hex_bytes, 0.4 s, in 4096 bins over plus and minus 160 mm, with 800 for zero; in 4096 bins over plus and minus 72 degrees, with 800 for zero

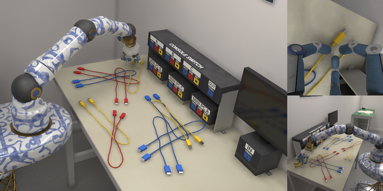R 3 875 1748, 13 87 48, 95 -25 20, 18, tips 0 -17 133, 15 9 133, -14 9 133. Base. Camera 909, 4 53 84, 100 -7 0

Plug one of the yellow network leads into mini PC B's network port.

8107FF9158128047E3DF3800800800800800800800800800800800800
